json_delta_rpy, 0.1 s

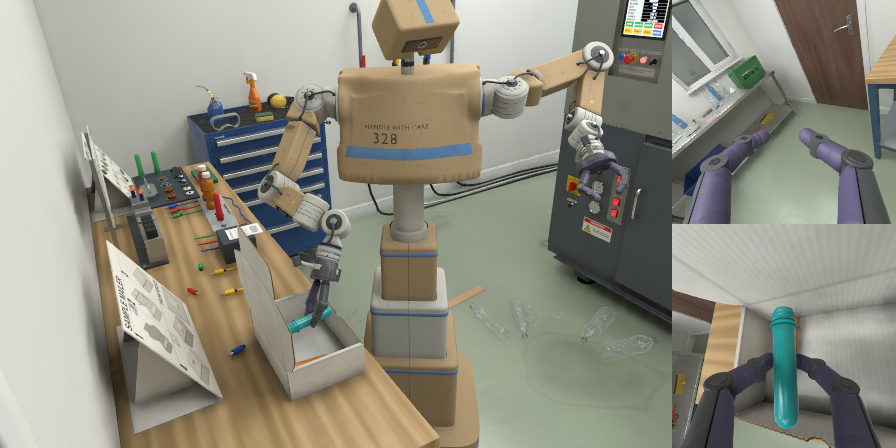R 562 -220 114, 62 -22 -76, -74 -50 -46, 17, tips 0 -17 146, 0 17 147. L 312 478 322, 96 -1 -29, -14 -89 -43, 32, tips 0 25 146, 0 -24 147. Base. Camera 1524 20 865, -88 -15 -45, -13 99 -7

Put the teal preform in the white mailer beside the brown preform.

{"right": {"position": {"x": 2.0, "y": -3.7, "z": -12.0}, "grip": 0.01}, "left": {"grip": 0.26}}
